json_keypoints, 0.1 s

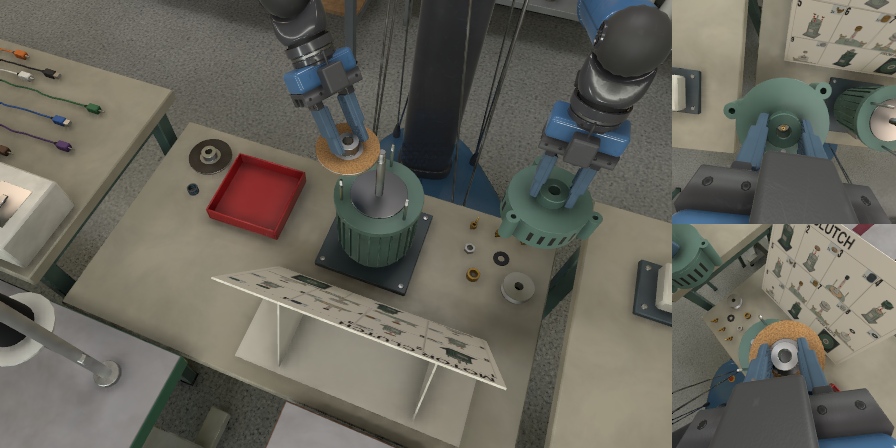R 461 -143 328, 44 46 -77, 73 -68 1, 33. L 485 162 312, 25 -6 -97, -22 -98 0, 39. Base. Camera 938 -45 914, -49 -13 -86, -20 98 -3
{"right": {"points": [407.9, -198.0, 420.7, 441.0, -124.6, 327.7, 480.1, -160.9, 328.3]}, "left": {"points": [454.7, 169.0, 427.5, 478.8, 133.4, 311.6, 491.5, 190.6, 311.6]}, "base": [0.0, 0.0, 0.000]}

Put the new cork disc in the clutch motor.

{"right": {"points": [402.7, -164.0, 419.4, 441.9, -96.7, 327.6, 458.1, -109.1, 327.7]}, "left": {"points": [454.3, 168.8, 428.6, 479.5, 138.1, 312.8, 490.1, 185.6, 312.8]}, "base": [0.1, 0.1, 0.000]}
